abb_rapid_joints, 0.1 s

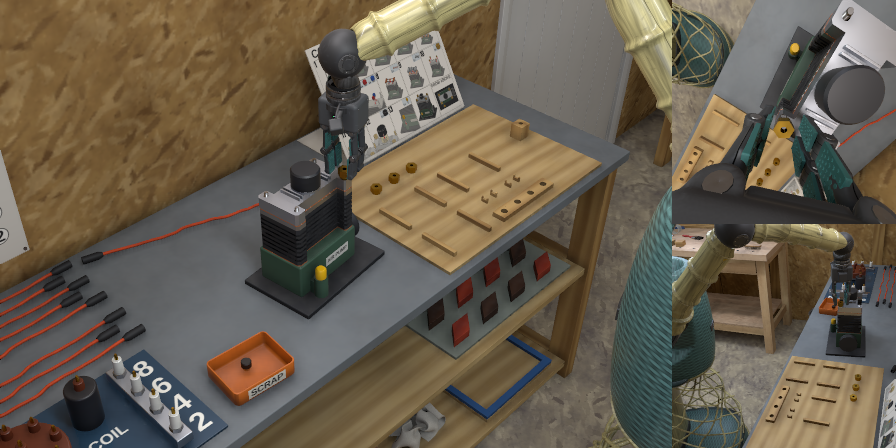R joints 142 12 39 91 -34 -67 132, 757 -23 245, 0 -1 -100, 100 1 0, 35. Torso joints 503. Camera 92 1217 1197, 38 -69 -62, -88 -48 -1
MoveAbsJ [142.1,12.2,38.6,91.5,-34.3,-67.1,131.5], vmax, fine, tool0;
g_MoveTo 34.5;
Set_torso [503.1];

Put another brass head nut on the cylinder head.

MoveAbsJ [142.3,13.5,40.0,90.5,-35.1,-69.4,128.8], vmax, fine, tool0;
